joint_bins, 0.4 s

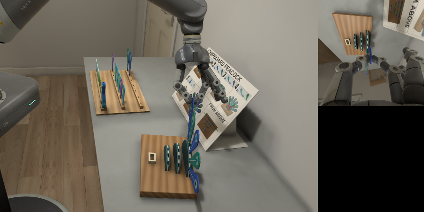R joints -34 37 -2 77 -46 79 3, 660 250 239, 21 -33 -92, 95 29 11, 0, tips 0 -12 175, 30 96 176, 0 9 178, -30 100 175. Torso joints 752. Base. Camera 672 -567 694, -12 84 -53, 97 21 11

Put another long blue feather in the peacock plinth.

129 129 128 131 129 123 131 0 128 128 128 128 128 128 128 128 128 128 128 128 128 128 128 128
